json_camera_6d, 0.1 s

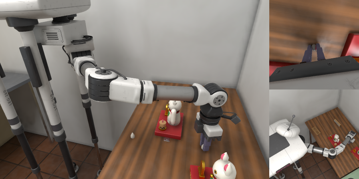R 270 217 669, 5 89 46, 6 45 -89, 17. Base. Camera 531, -4 -88 -47
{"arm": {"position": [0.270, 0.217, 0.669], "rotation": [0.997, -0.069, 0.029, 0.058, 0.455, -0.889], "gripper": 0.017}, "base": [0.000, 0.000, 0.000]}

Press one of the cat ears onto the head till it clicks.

{"arm": {"position": [0.266, 0.196, 0.666], "rotation": [0.999, -0.033, -0.040, -0.021, 0.458, -0.889], "gripper": 0.000}, "base": [0.000, 0.000, 0.000]}
